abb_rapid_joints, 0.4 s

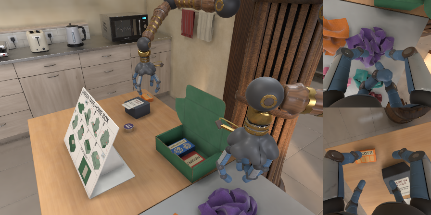R joints 97 93 -122 121 75 -60 3, 400 -560 912, 0 1 -100, 91 42 0, 123, tips 0 -71 179, 71 0 179, 0 71 178, -71 0 179. L joints 57 68 -90 106 69 -97 95, 646 284 981, -1 1 -100, -69 -73 0, 0, tips 0 45 179, 45 0 179, 0 25 114, -5 0 175. Torso joints 424. Base. Camera 1117 470 1487, -55 -67 -50, -77 64 -1
T_ROB_R: MoveAbsJ [96.8,93.4,-122.3,121.4,75.2,-60.5,2.9], vmax, fine, tool0;
T_ROB_R: g_MoveTo 122.9;
T_ROB_R: Set_thumb [0.0,-71.2,178.8];
T_ROB_R: Set_index [71.1,-0.2,178.8];
T_ROB_R: Set_middle [-0.2,71.3,178.4];
T_ROB_R: Set_ring [-70.7,-0.2,178.6];
T_ROB_L: MoveAbsJ [56.7,68.0,-89.6,106.4,68.7,-97.2,95.2], vmax, fine, tool0;
T_ROB_L: g_MoveTo 0.0;
T_ROB_L: Set_thumb [0.0,44.9,178.7];
T_ROB_L: Set_index [44.8,-0.2,178.9];
T_ROB_L: Set_middle [0.3,25.3,114.1];
T_ROB_L: Set_ring [-4.9,-0.4,175.3];
Set_torso [423.9];
Set_base [0.0,0.0,0.0];

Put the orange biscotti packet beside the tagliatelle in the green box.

T_ROB_R: MoveAbsJ [100.5,94.9,-125.1,118.3,76.5,-56.9,-11.7], vmax, fine, tool0;
T_ROB_R: g_MoveTo 122.5;
T_ROB_R: Set_thumb [0.0,-71.0,178.8];
T_ROB_R: Set_index [70.8,-0.1,178.8];
T_ROB_R: Set_middle [-0.3,71.2,178.5];
T_ROB_R: Set_ring [-70.4,-0.3,178.6];
T_ROB_L: MoveAbsJ [56.6,68.1,-89.6,106.3,68.8,-97.2,95.1], vmax, fine, tool0;
T_ROB_L: g_MoveTo 0.1;
T_ROB_L: Set_thumb [0.0,45.9,179.6];
T_ROB_L: Set_index [45.4,-0.3,178.9];
T_ROB_L: Set_middle [1.0,25.4,113.8];
T_ROB_L: Set_ring [-4.9,-0.8,175.3];
Set_torso [423.0];
Set_base [0.3,-0.1,0.0];
